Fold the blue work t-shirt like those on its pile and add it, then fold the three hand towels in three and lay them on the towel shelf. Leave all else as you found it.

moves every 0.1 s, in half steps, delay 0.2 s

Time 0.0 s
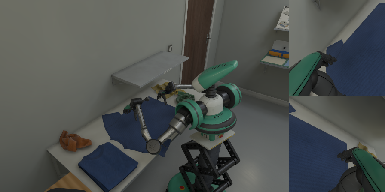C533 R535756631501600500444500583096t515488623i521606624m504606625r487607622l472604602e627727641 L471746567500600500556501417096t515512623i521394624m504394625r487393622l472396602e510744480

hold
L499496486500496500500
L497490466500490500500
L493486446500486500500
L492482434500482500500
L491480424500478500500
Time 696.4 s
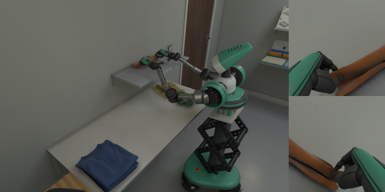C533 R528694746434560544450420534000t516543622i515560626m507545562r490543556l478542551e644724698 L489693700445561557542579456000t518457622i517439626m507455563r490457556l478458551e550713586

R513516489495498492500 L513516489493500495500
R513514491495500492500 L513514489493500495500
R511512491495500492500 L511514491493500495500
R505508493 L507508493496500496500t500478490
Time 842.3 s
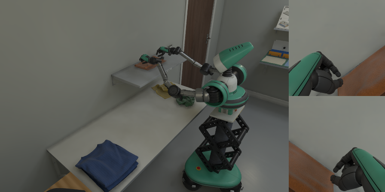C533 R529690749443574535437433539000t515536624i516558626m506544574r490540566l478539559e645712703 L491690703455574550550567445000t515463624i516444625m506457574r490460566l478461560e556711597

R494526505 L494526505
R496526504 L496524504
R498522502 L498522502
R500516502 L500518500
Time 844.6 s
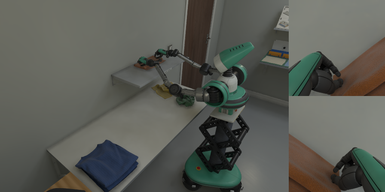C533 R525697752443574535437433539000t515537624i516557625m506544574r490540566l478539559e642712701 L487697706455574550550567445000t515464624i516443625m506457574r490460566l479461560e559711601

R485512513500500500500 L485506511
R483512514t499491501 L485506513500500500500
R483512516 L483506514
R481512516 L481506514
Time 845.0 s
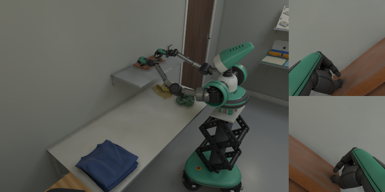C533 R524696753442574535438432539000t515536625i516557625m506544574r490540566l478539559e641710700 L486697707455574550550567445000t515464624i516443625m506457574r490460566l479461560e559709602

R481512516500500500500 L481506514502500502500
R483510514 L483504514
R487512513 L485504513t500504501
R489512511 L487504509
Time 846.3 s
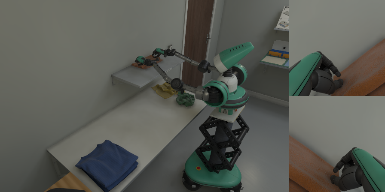C533 R520696757441572536439431538001t515534625i516557625m506544574r490540566l478539559e636702696 L481696711454573551549568446000t515465625i516443625m506457574r490460566l479461560e562702608

R509468491503500506500t499499500 L509466491t500498499
R515466489502500504500t500503499 L515468489504500504500t500497499
R521472486502500504500t500506499 L519472484e486514475
R522476482 L522476482502500502500e483518471
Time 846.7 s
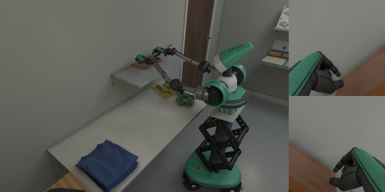C533 R520691756439570537441429537006t514530626i516557625m506544574r490540566l478539559e637703697 L482691710452570553547571448002t515466625i516443625m506457574r490460566l479461560e561703606

R526478478502500502500t500504499 L526478478502500502500e483522469
R530480475502500502500e528526522 L532482475
R534484473 L534486473502500502500
R534488473500500502500 L534490473
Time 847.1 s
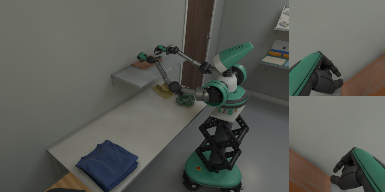C533 R526685752438568539442427536000t515536625i516557625m506544574r490540566l478539559e643710702 L487685706451568554546573450000t515464625i516443625m506457574r490460566l479461560e557708599

R528494477 L528494475
R522496482 L522496480
R513498489500500500500 L513500489
hold
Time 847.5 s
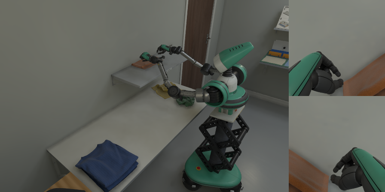C533 R531683747437567539443426536000t515537624i516557625m506544574r490540566l478539559e647714704 L493683701450567555545574450000t515464625i516443625m506457574r490460566l479461560e556712595

hold
hold
hold
B496503500
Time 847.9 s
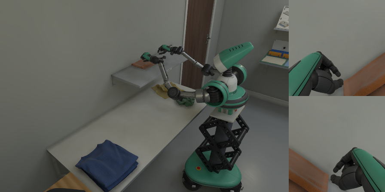C533 R533683746437567539443426536000t515537624i516557625m506544574r490540566l478539559e648715705 L494683700450567555545574450000t515464625i516443625m506457574r490460566l479461560e555713593

B488509500
B478515500
B470521500
B463525500
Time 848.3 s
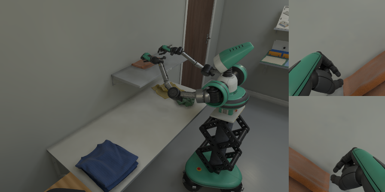C533 R533684744437568538443426536000t515537624i516557625m506544574r490540566l478539559e648715703 L495684698451568555545574450000t515464625i516443625m506457574r490460566l479461560e556713591

B458529499
B455532499
B453534499
B452534499
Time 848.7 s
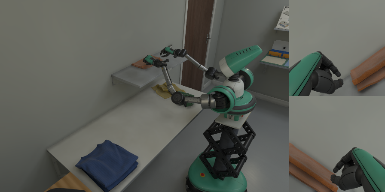C533 R539683724437567539443426536000t515537624i516557625m506544574r490540566l478539559e653715686 L501683678450567555545574450000t515464625i516443625m506457574r490460566l479461560e561713574

B452532499
B455530500
B460527500
B467524499
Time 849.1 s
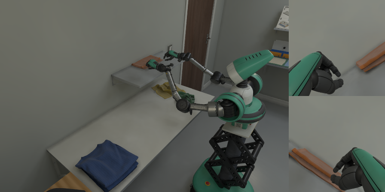C533 R546683700437567539443426536000t515537624i516557625m506544574r490540566l478539559e660715662 L507683654451567555545574450000t515464625i516443625m506457574r490460566l479461560e567713551

B474518499
L497504506 B483512500
B491506500
hold
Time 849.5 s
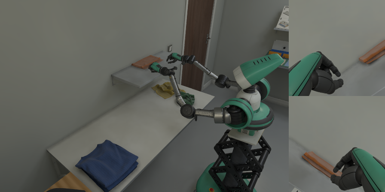C533 R550683685437567540443426536000t515537624i516557625m506544574r490540566l478539559e664715645 L512683639451567555545574450000t515464625i516443625m506457574r490460566l479461560e571713534

hold
hold
hold
hold
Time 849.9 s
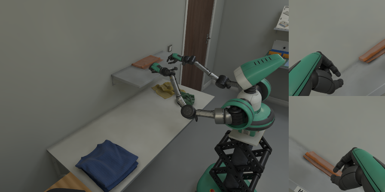C533 R551683685437567539443426536000t515537624i516557625m506544574r490540566l478539559e665715643 L512683639451567555545574450000t515464625i516443625m506457574r490460566l479461560e572713531

hold
hold
hold
R508504497500500498500t500496500i499504500 L502502496504498498500t500503500i500496500
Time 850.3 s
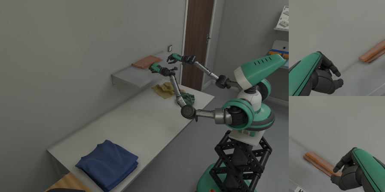C533 R551683684437567539443426536000t515537624i516557625m506544574r490540566l478539559e665715643 L512683638451567555545574450000t515464625i516443625m506457574r490460566l479461560e572713531

R517508490498500498500t500490500i499510500 L503506488508498495500t500509500i499490500
R525512488498500496500t500485500i499515500 L502508482509496493500t500514500i499485500
R527514488498500496500t500482500i499517500 L502508480509496491500t500517500i499483500
R529516487497502494500t500486500i500513500 L504510480511496489500t500518500i500482500
